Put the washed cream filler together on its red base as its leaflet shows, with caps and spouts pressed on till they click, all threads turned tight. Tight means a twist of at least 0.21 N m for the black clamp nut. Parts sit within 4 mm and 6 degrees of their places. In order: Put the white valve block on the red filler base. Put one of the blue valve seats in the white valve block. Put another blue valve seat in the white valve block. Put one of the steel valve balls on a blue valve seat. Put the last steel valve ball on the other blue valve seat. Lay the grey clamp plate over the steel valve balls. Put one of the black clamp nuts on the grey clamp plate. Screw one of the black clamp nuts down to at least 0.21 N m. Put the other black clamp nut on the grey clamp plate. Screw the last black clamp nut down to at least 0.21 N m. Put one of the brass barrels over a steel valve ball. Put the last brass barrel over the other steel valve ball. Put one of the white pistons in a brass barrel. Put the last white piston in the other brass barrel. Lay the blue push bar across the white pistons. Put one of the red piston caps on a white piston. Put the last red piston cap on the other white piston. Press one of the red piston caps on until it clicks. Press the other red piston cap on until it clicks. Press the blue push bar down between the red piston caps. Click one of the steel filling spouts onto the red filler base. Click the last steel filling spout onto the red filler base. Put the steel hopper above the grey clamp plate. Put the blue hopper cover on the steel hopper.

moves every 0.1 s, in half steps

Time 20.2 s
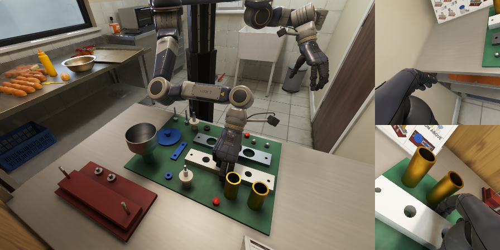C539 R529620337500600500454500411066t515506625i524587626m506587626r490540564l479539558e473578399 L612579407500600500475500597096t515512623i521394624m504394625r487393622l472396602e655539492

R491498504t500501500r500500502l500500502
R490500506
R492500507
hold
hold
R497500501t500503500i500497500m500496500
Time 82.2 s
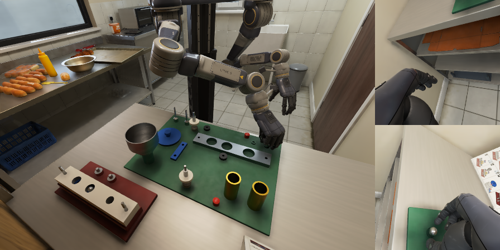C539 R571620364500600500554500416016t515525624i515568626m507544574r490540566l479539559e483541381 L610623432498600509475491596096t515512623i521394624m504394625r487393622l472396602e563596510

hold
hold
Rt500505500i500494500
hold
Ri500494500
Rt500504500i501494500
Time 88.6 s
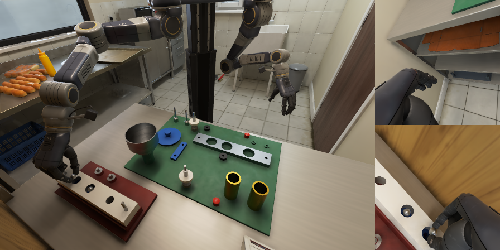C539 R410604324500600500478500402005t515532625i516558626m507545563r490542556l478542551e411531426 L610623432498600509475491596096t515512623i521394624m504394625r487393622l472396602e563595510

hold
hold
R501502503
R501506503
R501506503
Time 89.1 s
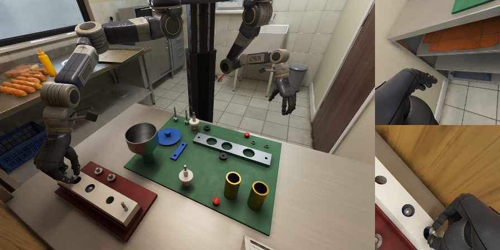C539 R410605324500600500478500402005t515532625i516558626m507545563r490542556l478542551e411532426 L610623432498600509475491596096t515512623i521394624m504394625r487393622l472396602e563595510

R501506503
hold
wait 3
Rt501507498i501493498
Rt500502499i500498499
Rt500499500i500501500
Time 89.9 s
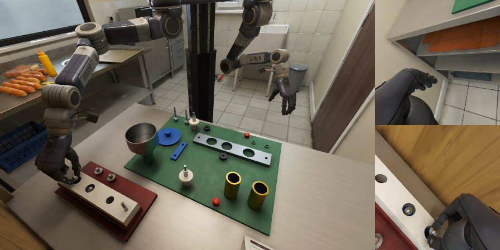C539 R410606324500600500478500402005t515531624i516558626m507545563r490542556l478542551e411533425 L610623432498600509475491596096t515512623i521394624m504394625r487393622l472396602e563595510

Rt500498500i500502500
Rt500497500i500503500
Rt500496500i499504500
Rt500496500i499507500m500499505r500500503l500498504
Rt500499500m500499504r500499503l500499503
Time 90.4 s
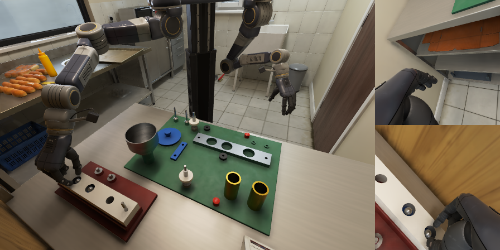C539 R410606324500600500478500402013t514527625i515564626m507545564r490542556l478541551e411533425 L610623432498600509475491596096t515512623i521394624m504394625r487393622l472396602e563595510

Ri500503500m500499507r500498507l501498506
Rr500499504l501499503
Ri500499499m499501504l500500503
Rm499500502r500500502l500500502
Rm500500502
Rm500500502r500500502l501500502
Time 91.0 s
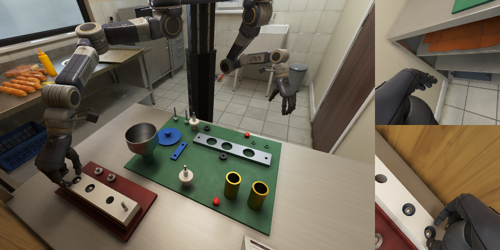C539 R410606324500600500478500402013t515527625i515566625m506544571r490541563l478540558e411533425 L610623432498600509475491596096t515512623i521394624m504394625r487393622l472396602e563595510

Rm500500502r500500502
Rm500500502l501500501
R502492501
R502484501
R501480503
R501482503
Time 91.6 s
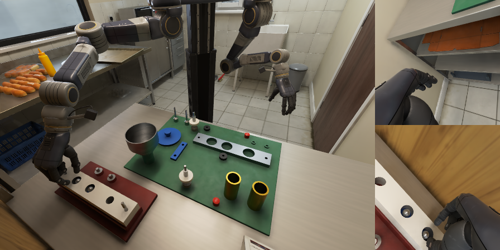C539 R410603324500600500478500402013t515527625i515566625m506544574r490541565l479539559e411532426 L610623432498600509475491596096t515512623i521394624m504394625r487393622l472396602e563595510

hold
hold
R501498503
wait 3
Rt500499500i500502501m500500501
Rt500491502i500512503m499501512r500500504l500499501
Rt500477502i502525502m498510532r499501526l501497513
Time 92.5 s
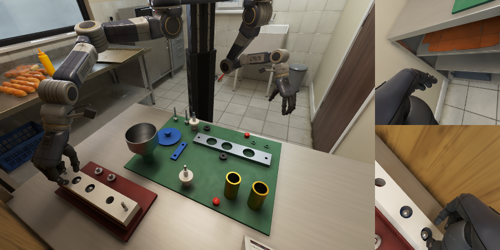C539 R410602324500600500478500402017t514525625i515571627m506543577r490541566l479539560e411531426 L610623432498600509475491596096t515512623i521394624m504394625r487393622l472396602e563595510

Rt500467499i502531498m497539546r498526551l499509538
Rt501471496i506526496m498559536r497556550l494540546
Rt501482496m500543518r499558528l492567526
Rm501524502r500535506l492554505
Rm500511500r500517498l499525495
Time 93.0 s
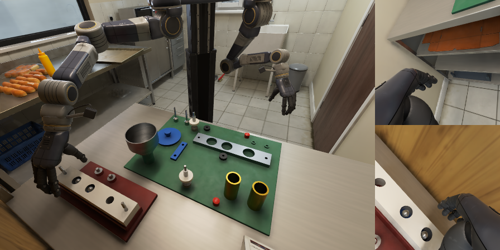C539 R410602324500600500478500402096t515489623i521605624m504599626r488597623l471597606e411531426 L610623432498600509475491596096t515512623i521394624m504394625r487393622l472396602e563595510

Rt500499500r500510498l501507496
Rm500504500l501503498
R504496502t500506502i500496501m500498500r500499499l500499501
R508490502t500517502i500485502m500489500r500488500l500493504
R518482501500502500500i500484501m500489500r500488500
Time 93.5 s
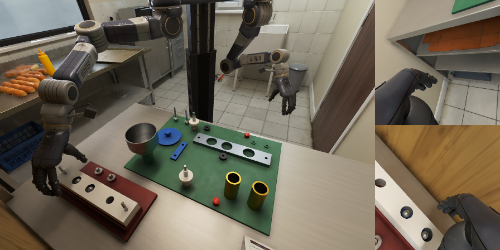C539 R410602324500600500478500402091t515494625i521599625m504602626r488602622l472601604e411531426 L610623432498600509475491596096t515512623i521394624m504394625r487393622l472396602e563595510

R544480499t500511500i500488500m500489500r500488500l501493503
R576480498500504500500t500502500i500497500m500490500r500495500l501492503e509466484
R595482497500506500500t500502500i500498500m500495500r500495500l500497501e514462474
R605482495500506500500m500496500r500496500l500496501e519470465
R609484495500506500500t500504500m500501500l500498501e524474460 Le502496501
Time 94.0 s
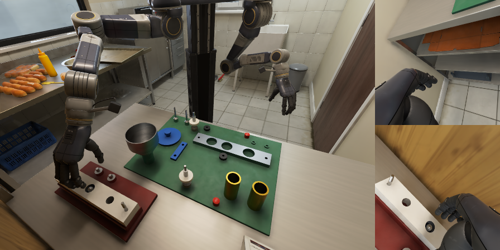C539 R430597323500600500474500403068t515505625i521587626m504589626r488589622l472591608e414523421 L610623432498600509475491596096t515512623i521394624m504394625r487393622l472396602e563596510

R609486495500506500500t500499500m500498500e528482456
R609486500500506500500t499500500i500499500e531486455
R610482502498506499500t500504500i500496500m500497500e533486456
R610484511500506500500t500499500i499500500m500500499e539484453
R609484518500506500500t500503500i500498500m500499500e540486456
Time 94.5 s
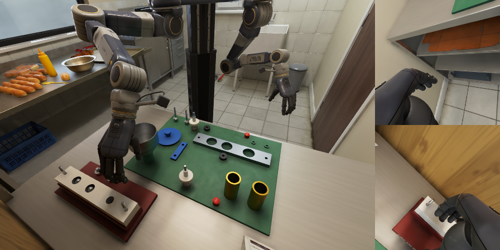C539 R460593323500600500469500405062t515508625i521585626m504586625r488587622l473589609e422518409 L610623432498600509475491596096t515512623i521394624m504394625r487393622l472396602e563596511

R607484526500506500500t500499500i500502500m500501500e542492456
R605484534501508498500e542492459
R600484542501508498500e543490462
R598484550500506500500e544488465
R593484559500506500500e545488467
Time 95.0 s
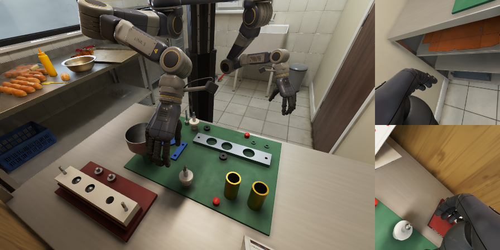C539 R488590332500600500462500407064t515507625i521586626m504587625r488587622l473589609e434515398 L610623432498600509475491596096t515512623i521394624m504394625r487393622l472396602e563596511

R588486565500506500500e547492468
R583488570500506500500e551494468
R581488573500506500500e556494469
R577496576500506500500e560498469
R574506574501506498500e564508469
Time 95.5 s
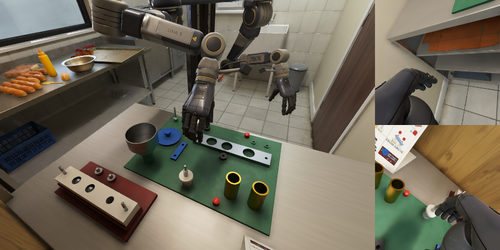C539 R511587351500600499457499410064t515507625i521587626m504587625r488587622l473589609e448513390 L610623432498600509475491596096t515512623i521394624m504394625r487393622l472396602e563596511

R569522566503504499500e569518469
R563538561502504501500
R549556549500504500500
R536568535
R522574523e538548489
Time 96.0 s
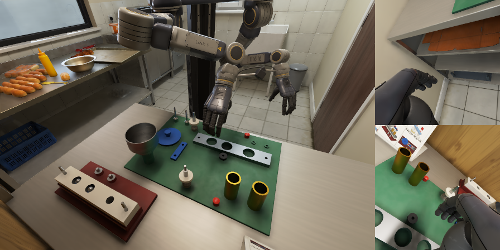C539 R526599365500600499454500411064t515507625i521587626m504587625r488587622l473589609e465522382 L610623432498600509475491596096t515512623i521394624m504394625r487393622l472396602e563596511

R510574515500502500500e527540492
R503558506
R501538503
R499520502
R499506502
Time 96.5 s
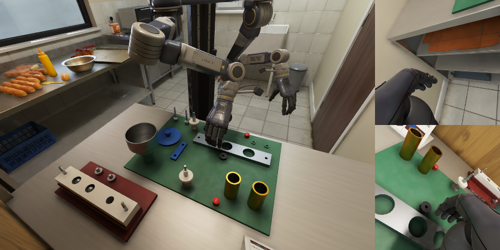C539 R527613367500600500453500412064t515507625i521587626m504587625r488587622l473589609e470530381 L610623432498600509475491596096t515512623i521394624m504394625r487393622l472396602e563596511

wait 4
R499500502
R497500501
hold
hold
R499506502
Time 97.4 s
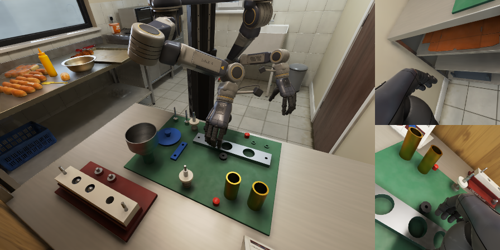C539 R527613367500600500453500412064t515507625i521587626m504587625r488587622l473589609e470531381 L610623432498600509475491596096t515512623i521394624m504394625r487393622l472396602e563596511

R498514504
R498526504
R499532502
R500526500e507510499
R499518502
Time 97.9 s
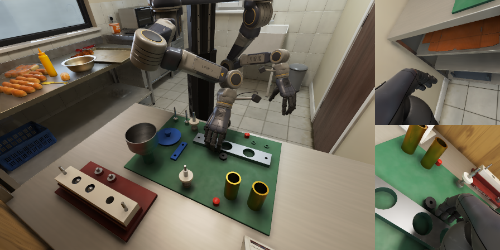C539 R527620367500600500453500412064t515507625i521587626m504587625r488587622l473589609e471534381 L610623432498600509475491596096t515512623i521394624m504394625r487393622l472396602e563596511

hold
R501502503
Rt500502500i500496500m500496500r500496500l500497500
Rt500509500i500489500m500488500r500488500l500490500
Rl500490500
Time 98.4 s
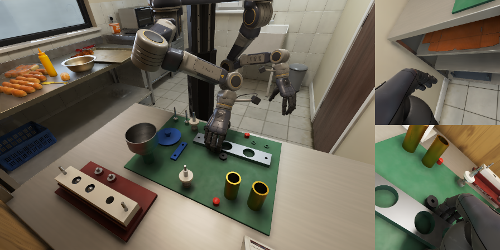C539 R527621367500600500453500412057t515510625i521582626m504583625r488583622l473584610e471535381 L610623432498600509475491596096t515512623i521394624m504394625r487393622l472396602e563596510

Rt500508500i500501500m500499500r500495500l500497499
Rt500502499i500500499m500502499l500498500
Rt500510498i500496499m500499499r500499500
Rt501517497i500490499m500495499r500497499
hold
Rt501520497i500487499m500492499l500496500
Rr500497500l500495500
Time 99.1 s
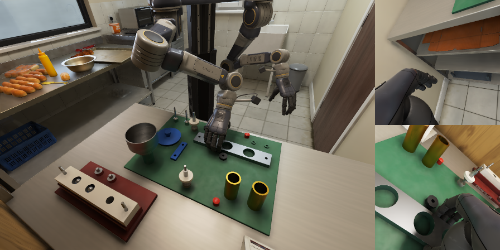C539 R527621367500600500453500412049t515514624i521578625m504579625r488578621l473577609e471535381 L610623432498600509475491596096t515512623i521394624m504394625r487393622l472396602e563596510

hold
hold
R493498505
R486498509
R480498512
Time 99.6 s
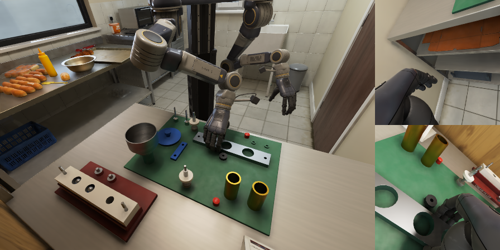C539 R526621368500600499453500412049t516514624i521578626m504578625r487578622l473573609e470535381 L610623432498600509475491596096t515512623i521394624m504394625r487393622l472396602e563596510

R476498515
R475498514
R476498515
R480498512
R483498511t500516498i499492499m500495499
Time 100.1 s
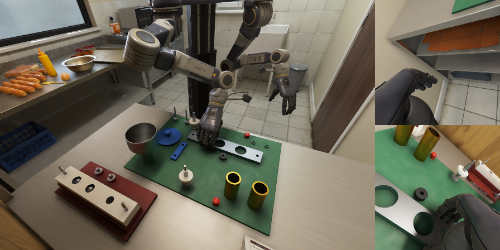C539 R520621371500600499453500412049t516514624i521578626m504578625r487578622l473573609e465534382 L610623432498600509475491596096t515512623i521394624m504394625r487393622l472396602e563596511

Rt500505500i500497500m500498500r500499500
Rt500499500i500501500m500501500r500501500l500501500
R499498502t500498500i500502500m500502500r500503500l500503500
Rt500497500i500503500m500504500r500504500l500504500
Rt500496500i500504500m500504500r500505500l500505500
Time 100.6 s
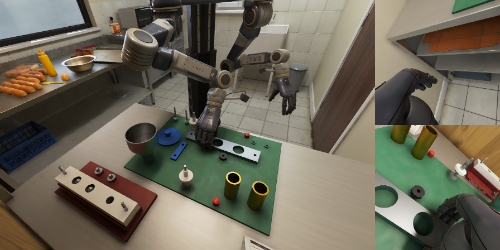C539 R518621372500600500453500412055t516510625i521581626m504581625r487581622l473576610e464534383 L610623432498600509475491596096t515512623i521394624m504394625r487393622l472396602e563596510

Rt500494500i500507500m500507500r500507500l500513500
Rt499496500
Rt499499500
hold
R502498501
R505498498
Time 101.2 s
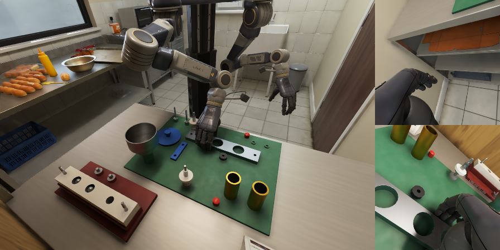C539 R519621372500600500453500412065t515507625i521587626m504587625r487587622l472589609e464534383 L610623432498600509475491596096t515512623i521394624m504394625r487393622l472396602e563596510

R512500495
R518500492l500501500e518498496
R523498492e521496495
R524498490
R524500490
